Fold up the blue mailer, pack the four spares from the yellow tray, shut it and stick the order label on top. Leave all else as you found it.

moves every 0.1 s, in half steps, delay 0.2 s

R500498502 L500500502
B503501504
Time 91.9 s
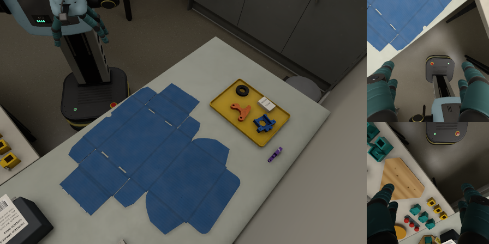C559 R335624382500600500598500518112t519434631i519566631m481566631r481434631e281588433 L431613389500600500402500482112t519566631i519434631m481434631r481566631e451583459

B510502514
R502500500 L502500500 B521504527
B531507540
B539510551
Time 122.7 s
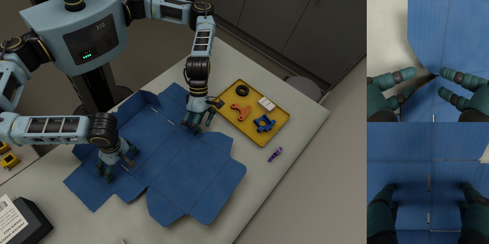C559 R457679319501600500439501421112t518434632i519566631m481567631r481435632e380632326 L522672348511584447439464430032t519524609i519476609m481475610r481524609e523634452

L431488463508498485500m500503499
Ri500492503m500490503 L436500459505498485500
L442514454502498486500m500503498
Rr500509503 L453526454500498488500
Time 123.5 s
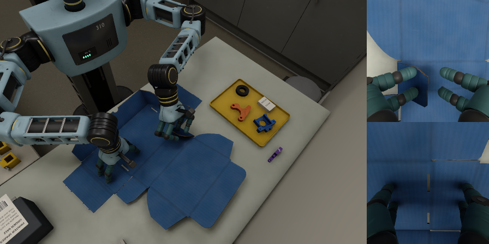C559 R457679319501600500439500421112t518434631i519566631m481566631r481435631e381631326 L504670338524585453436478426032t519524609i519476609m481477608r481524609e514629435

L498516489502500500500
Rr500509503 L511478518508500499500m500499501
L528456551514502500500m500499501
L544462578524502502500
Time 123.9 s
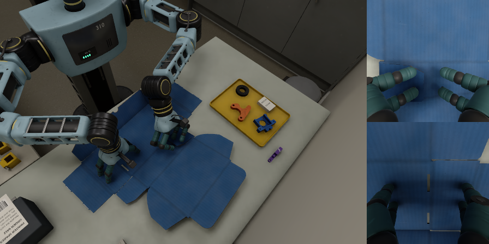C559 R457679319501600500439500421112t518434631i519566631m481566631r481434631e381631326 L501676333527584453436479426032t519524609i519476609m481477608r481524609e511631431

L542464592527504506500m500499501
L521448595524504514500
L505436598519504519500m500499500
L498434603518506525500
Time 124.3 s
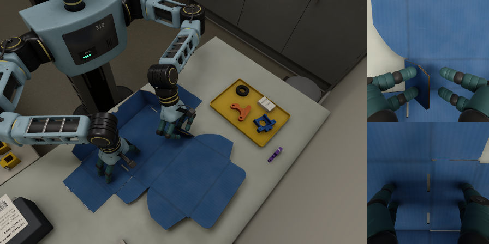C559 R457679319501600500439500421112t519434631i519566631m481566631r481434631e381631326 L507670343526589461435486425032t519524609i519476609m481477609r481524609e515628437

Ri500493502 L507452610518506527500
L520474617516506527500
Rt502503501 L531498620516504527500
Rr500508502 L537518621516504527500e530520602
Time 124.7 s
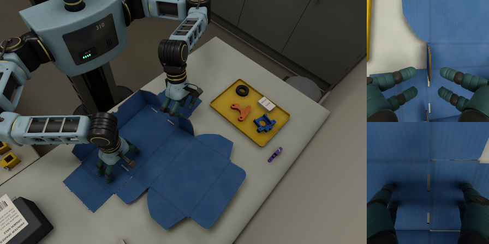C559 R457679319501600500439500421112t519434631i519566631m481566631r481434631e381631326 L507661360514594469435486425032t519524609i519476609m481476609r481524609e520625448

L536540617516504529500
Rt501503501m500490503 L531562608516506527500
Rr500508503 L524584591514504525500
L516600567513504520500
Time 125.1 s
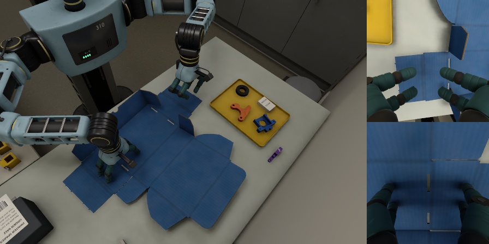C559 R457679319501600500439500421112t519434631i519566631m481566631r481434631e381631326 L511661376502597475435482426032t519524609i519476609m481476609r481524609e525628464

L509592544510502514500
L502562523
hold
Rt500503502m500490504
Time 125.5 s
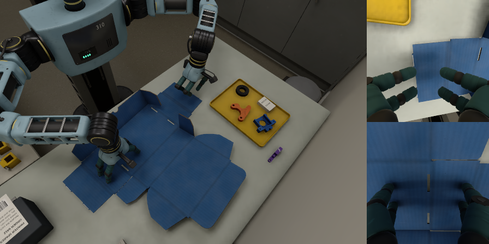C559 R457679319501600500439500421112t519434631i519566631m481566631r481434631e381631326 L515674391489598482436479426032t519524609i519476609m481476609r481524609e527635475

L500504500
Rr500508503
hold
Rr500507503 L491508503500498502500
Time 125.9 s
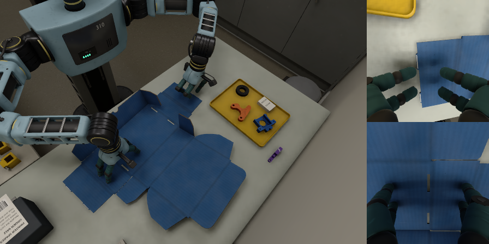C559 R457679319501600500439500421112t519434631i519566631m481566631r481434631e381631326 L515680393487598484436479426032t519524609i519476609m481476609r481524609e527636477

Rt500503501 L478522511500494502500
L470528509
L470522499500494500500
L478510488
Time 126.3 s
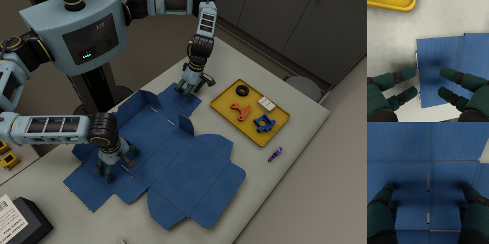C559 R457679319501600500438500421112t518434631i519566631m481566631r481434631e381631326 L513682394486598484438479425032t519524609i519476609m481476609r481524609e527637477

L484502485
Rt501503500 L490498488
Rm500489503 L493494491
Rr500506502 L493490491m500501500
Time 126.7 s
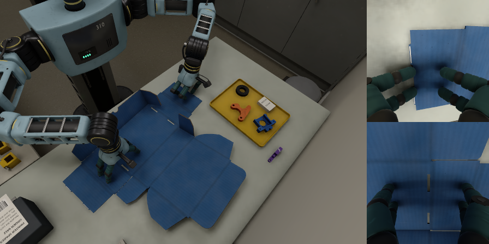C559 R457679319501600500438500421112t518434631i519566631m481566631r481435632e381631326 L510683393487598483439479424033t519524609i519475609m481475609r481524609e527638477

Ri500494503 L493486491
L493480491
Rt500502501i500493503 L493476491i500503498m500503498
L490472488m500504498
